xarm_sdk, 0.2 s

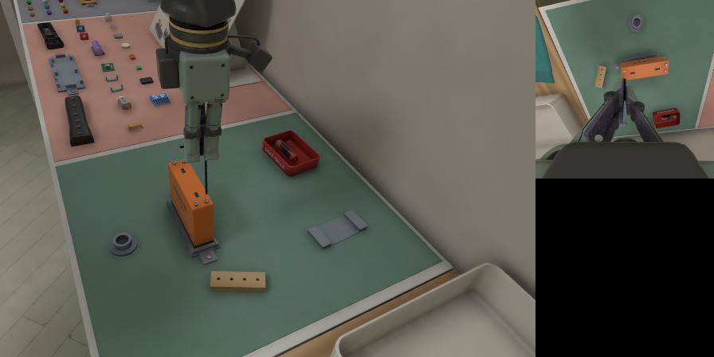R 652 -46 208, -1 0 -100, 16 99 -1, 2. Base. Camera 499 -463 551, 40 63 -66, 88 -47 9
arm.set_servo_cartesian([651.6, -45.8, 208.3, -179.7, -0.8, 170.5])
arm.set_gripper_position(13)
base.move(0.0, 0.0, 0.0)

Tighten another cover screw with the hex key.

arm.set_servo_cartesian([652.4, -49.1, 208.0, -179.8, -0.7, 199.6])
arm.set_gripper_position(0)
base.move(-0.2, 0.0, 0.0)
